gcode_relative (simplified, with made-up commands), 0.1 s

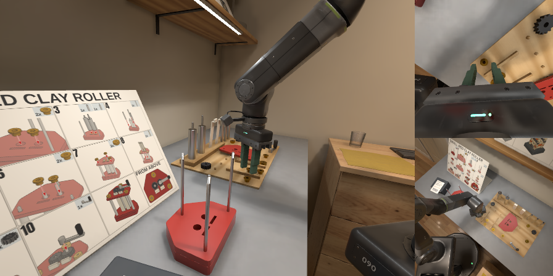R 329 -333 58, 0 0 -100, 27 -96 0, 34. Base. Camera 561 150 291, -20 -94 -28, -98 19 4

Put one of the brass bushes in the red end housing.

G91 G1 X-0.2 Y0.3 Z-0.5
